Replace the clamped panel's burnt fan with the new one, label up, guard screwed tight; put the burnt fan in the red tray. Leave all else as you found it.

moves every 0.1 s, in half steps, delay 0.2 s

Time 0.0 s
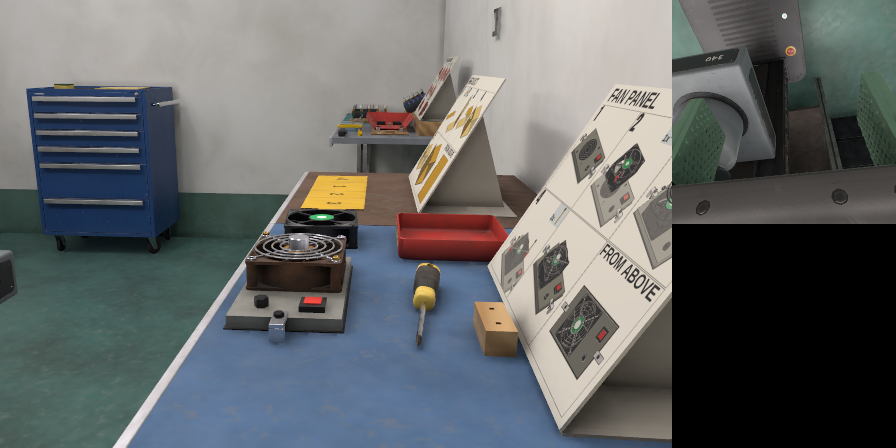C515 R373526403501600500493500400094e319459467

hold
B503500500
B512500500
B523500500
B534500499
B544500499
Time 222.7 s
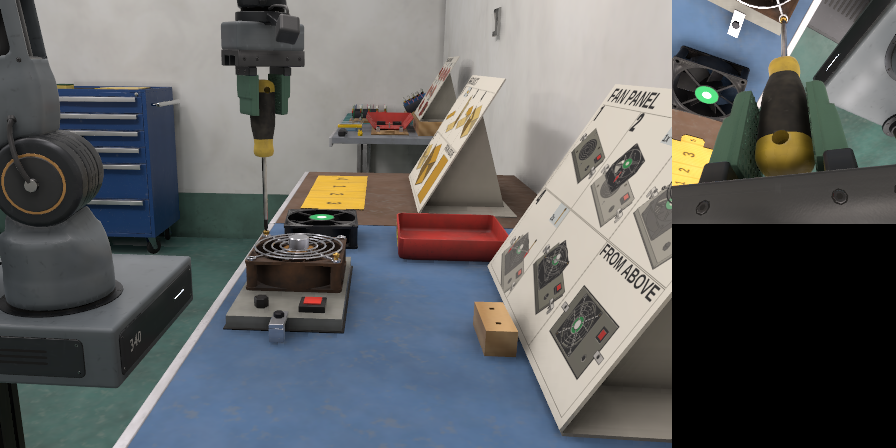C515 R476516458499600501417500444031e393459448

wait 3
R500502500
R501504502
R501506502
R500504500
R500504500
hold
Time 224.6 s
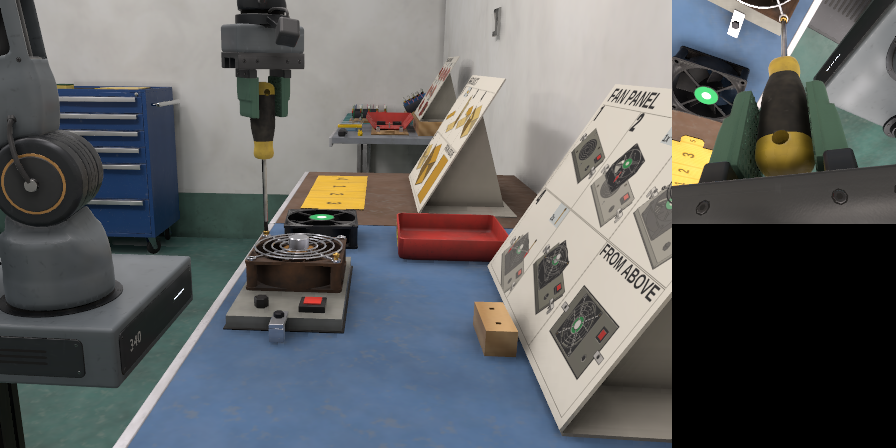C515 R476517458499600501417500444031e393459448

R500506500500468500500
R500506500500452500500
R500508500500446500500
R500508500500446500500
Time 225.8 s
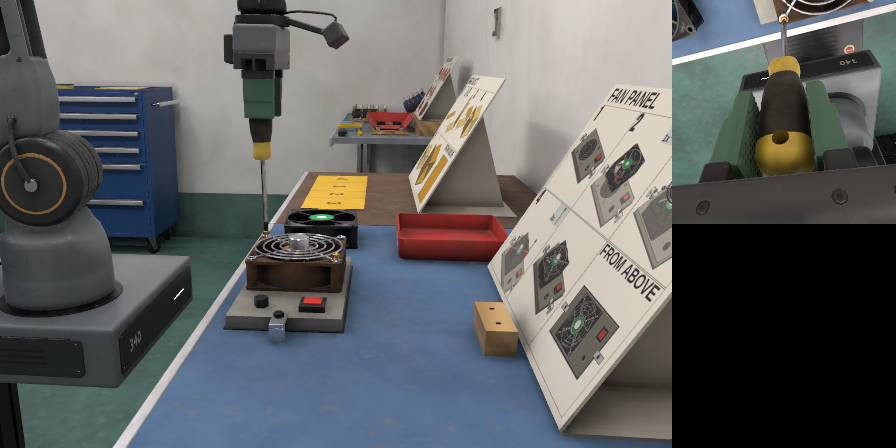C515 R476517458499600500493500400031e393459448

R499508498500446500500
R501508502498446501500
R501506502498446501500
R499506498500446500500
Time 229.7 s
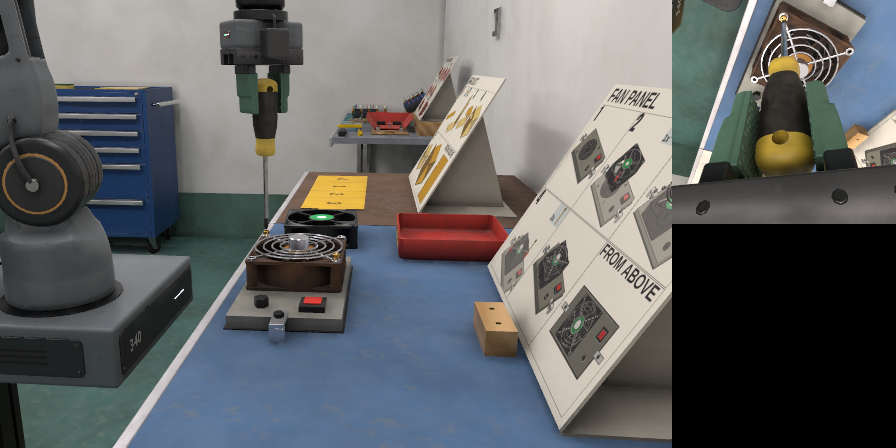C515 R476516459500600499584500554031e392459448

R500500500500584500500
R500500500500586500500
R500500500500586500500
R500500500500586500500
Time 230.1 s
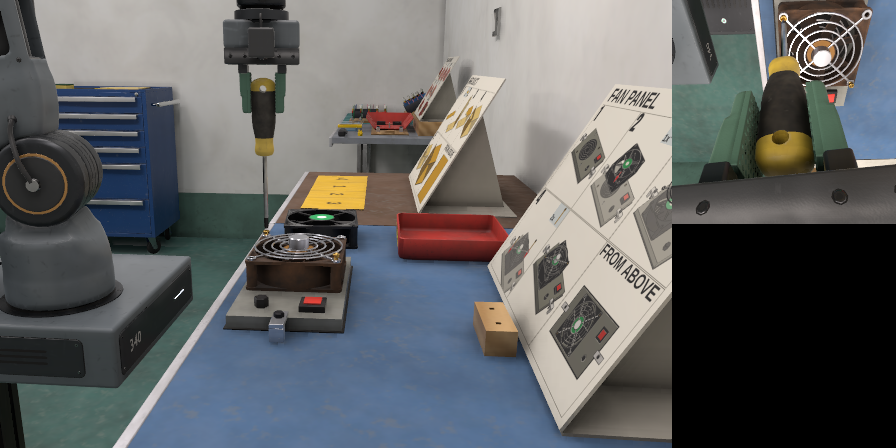C515 R476516459500600499600500501031e393459448

R500500500500584500500
R500498500500586500500
R500498500500586500500
R500498500500586500500
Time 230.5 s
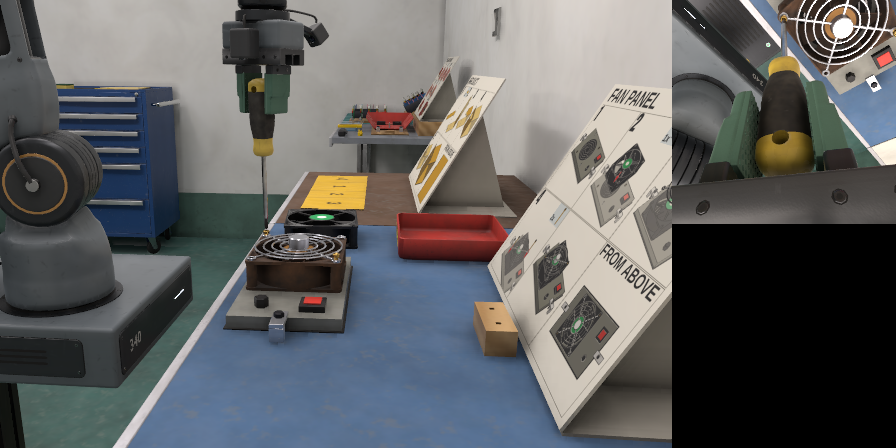C515 R477516459499600499581500442031e393459448

R500500500500586500500
R500500500500586500500
R500500500500584500500
R500498500500586500500
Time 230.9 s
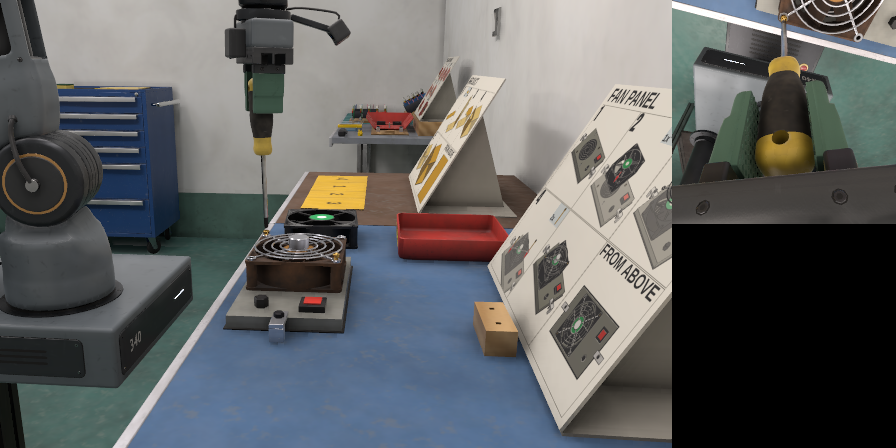C515 R477516458499600500529500404031e393459448

R500500500500586500500
R500500500500586500500
R500500500500586500500
R498498501499584498500
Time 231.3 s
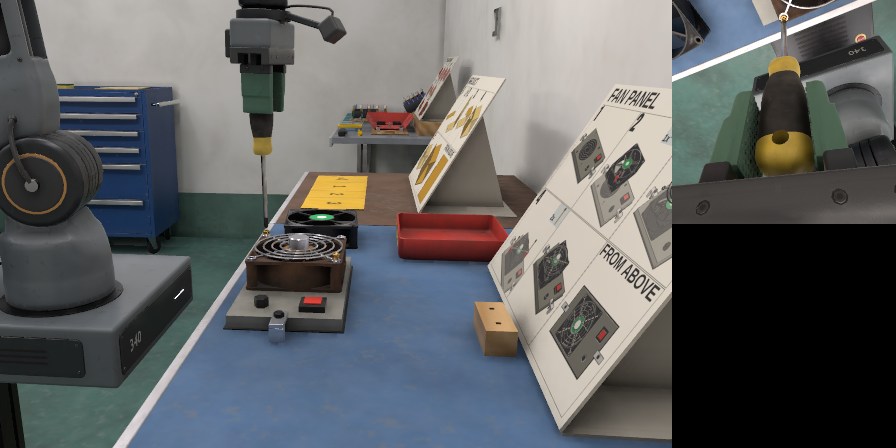C515 R477516458499600500467500406031e393459448

R498498501499580498500
R500500500500552500500
hold
R502500499
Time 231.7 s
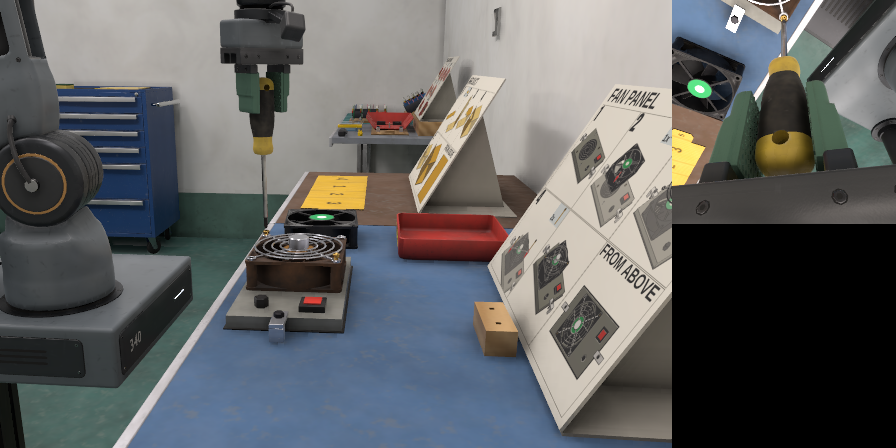C515 R476515458500600500418500443031e392459448

hold
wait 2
R500502500
R500504500
R500504500
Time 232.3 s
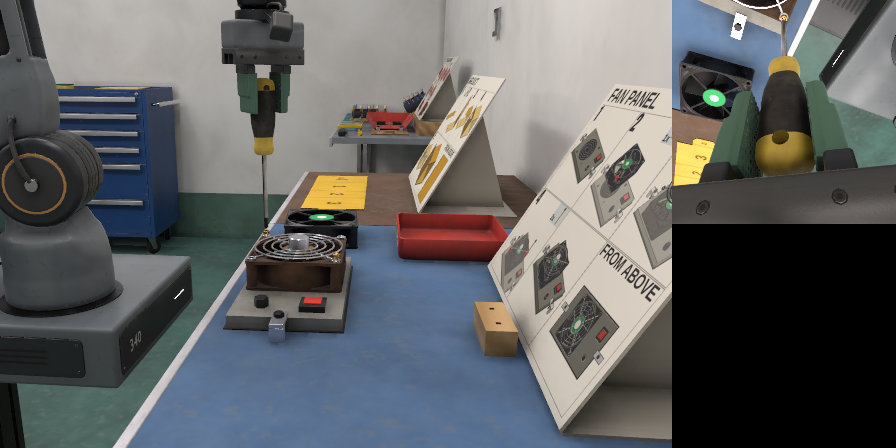C515 R476516458499600501413500450031e393459448

R500504500
R500504500
R500504500
R500504500
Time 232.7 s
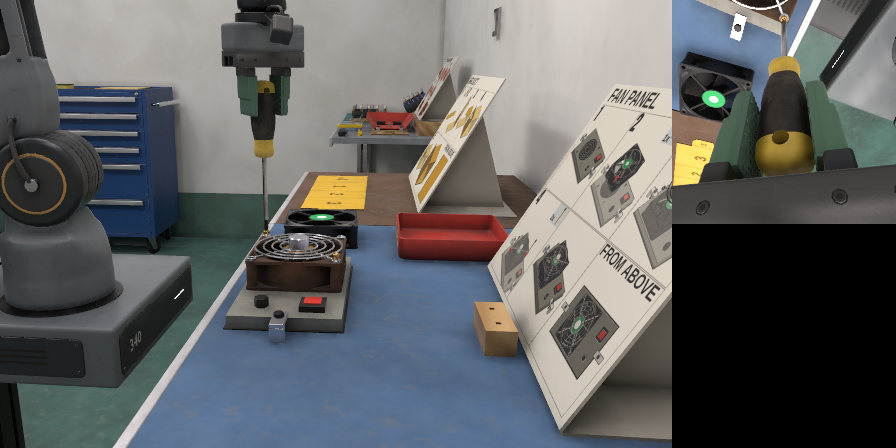C515 R476517458499600501414500450031e393459448

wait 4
R500504500
hold
R500506500
hold
R500506500500498500500
R500506500500478500500
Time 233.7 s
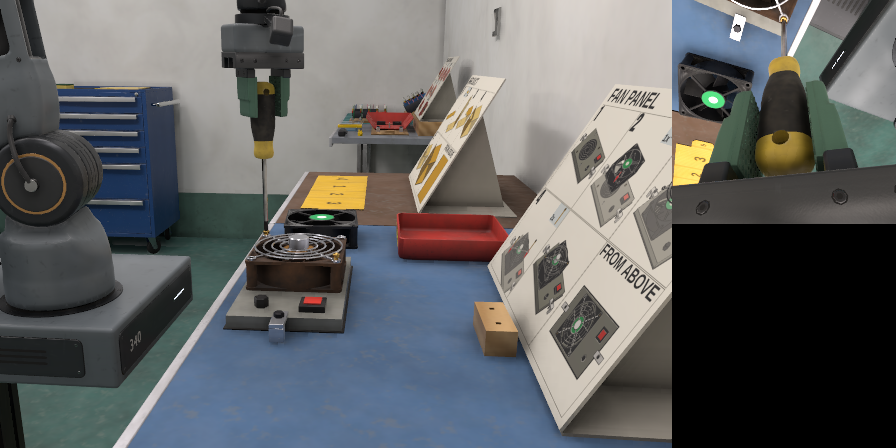C515 R476517458499600501414500450031e393459448

R500506500500458500500
R500506500500448500500
R500506500500446500500
R500506500500444500500
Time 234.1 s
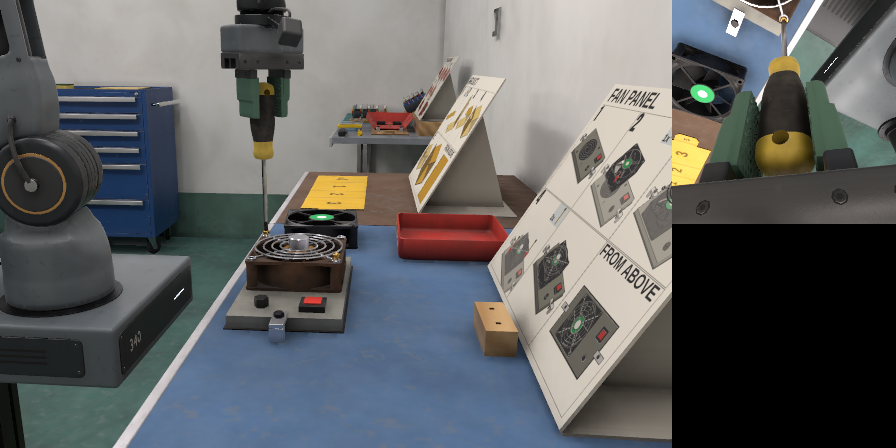C515 R476517458500600500422500437031e393459448

R500508500500444500500
R500508500500446500500
R500506500500446500500
R502506499501444502500
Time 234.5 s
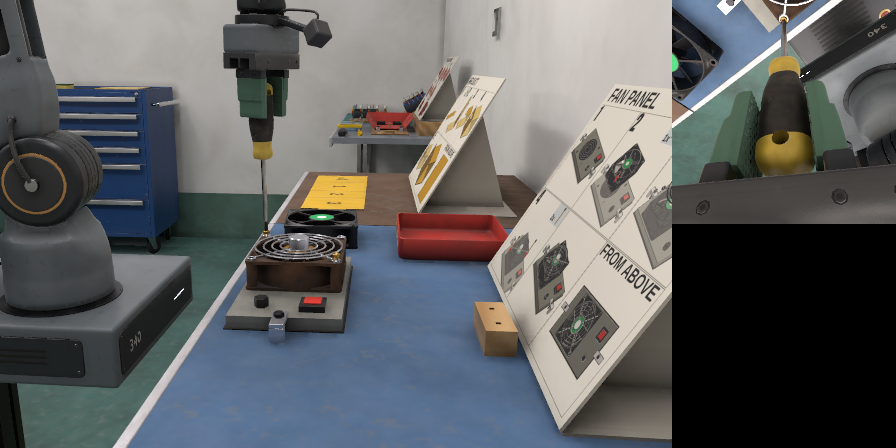C515 R476517458499600500453500412031e393459448

R502506499501446502500
R500508500500446500500
R500506500500444500500
R500506500500444500500
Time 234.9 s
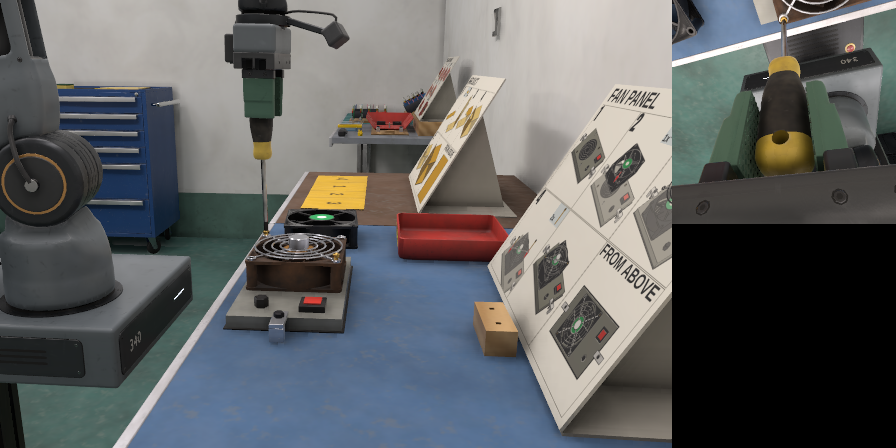C515 R477517458499600500491500400031e394459448

R500508500500446500500
R500508500500446500500
R500506500500446500500
R500506500500446500500
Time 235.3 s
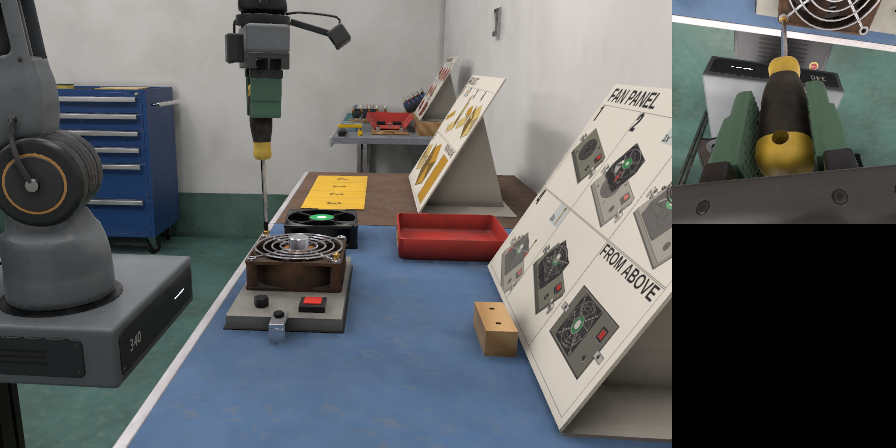C515 R476517458499600499531500405031e393459448

R500508500500446500500
R500506500500444500500
R502508499501444502500
R500506500500446500500
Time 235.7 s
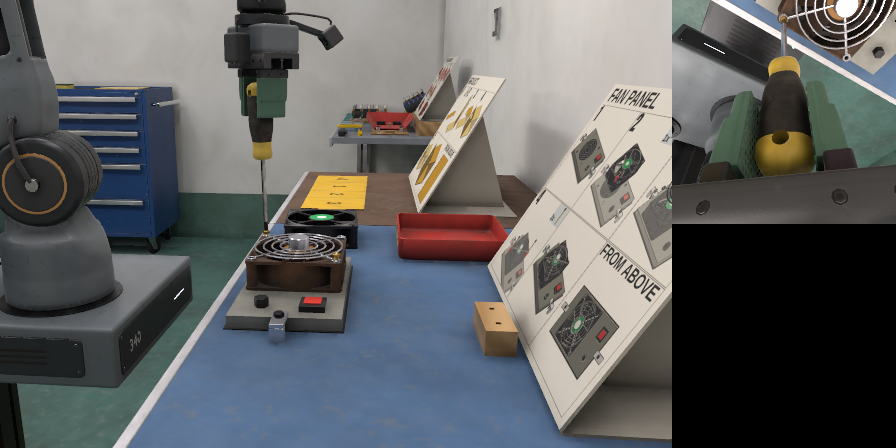C515 R476517458499600499565500424031e393459448

R500506500500446500500
R500508500500446500500
R502508499501444502500
R500506500500444500500
